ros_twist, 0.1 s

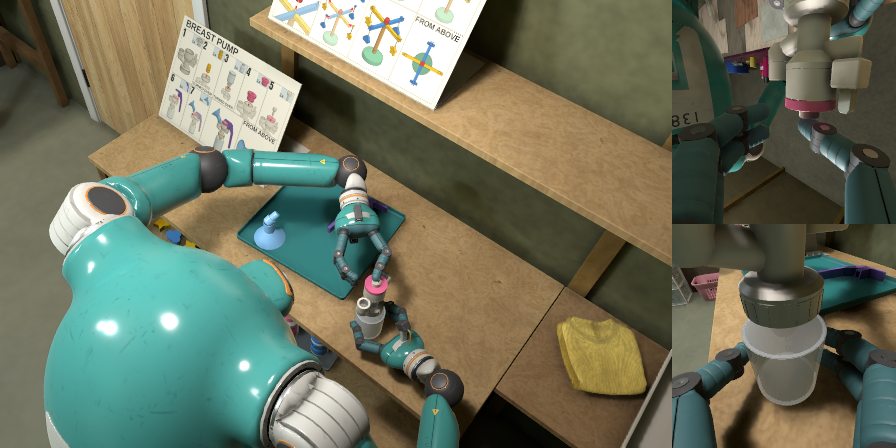R 362 -107 43, 28 91 -31, 96 -30 0, 55, tips 0 -36 145, 12 36 147, -12 37 146. L 355 -81 195, -69 -70 -18, 71 -70 4, 26, tips 0 22 146, 12 -21 147, -12 -21 147. Base. Camera -213 -392 1176, 51 35 -79, 62 -78 6

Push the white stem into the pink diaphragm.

right_twist: {linear: {x: 0.000, y: 0.000, z: 0.000}, angular: {x: 0.00, y: 0.00, z: 0.00}}
right_gripper: {position: 0.040}
right_thumb: {thumb_x: 0.000, thumb_y: 0.000, thumb_z: 0.000}
right_index: {index_x: 0.000, index_y: 0.000, index_z: 0.000}
right_middle: {middle_x: 0.000, middle_y: 0.000, middle_z: 0.000}
left_twist: {linear: {x: 0.001, y: 0.001, z: 0.030}, angular: {x: 0.00, y: 0.00, z: 0.00}}
left_gripper: {position: 0.028}
left_thumb: {thumb_x: 0.000, thumb_y: 0.000, thumb_z: 0.000}
left_index: {index_x: 0.000, index_y: 0.000, index_z: 0.000}
left_middle: {middle_x: 0.000, middle_y: 0.000, middle_z: 0.000}
cmd_vel: {linear: {x: 0.000, y: 0.000}, angular: {z: 0.00}}
